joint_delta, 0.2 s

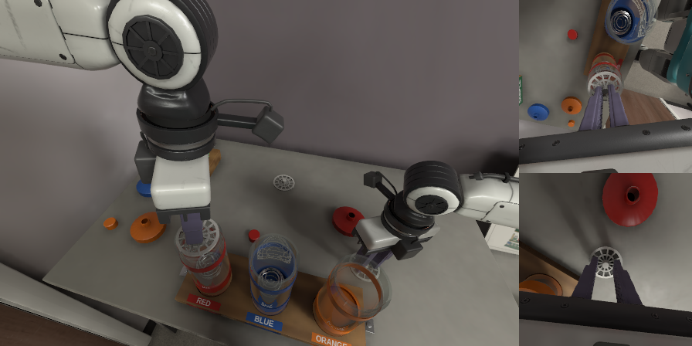R joints 77 57 -93 123 77 -82 52, 366 -226 20, 0 0 -100, 26 -97 0, 30. L joints 119 29 -98 120 116 -91 12, 318 113 214, -4 13 -99, -97 -26 0, 11. Torso joints 392. Base. Head 3 45. Camera 151 4 513, 70 4 -71, 5 -100 0

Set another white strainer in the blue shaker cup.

R496499498499495503500470 L492499494506488508505489 B500500500
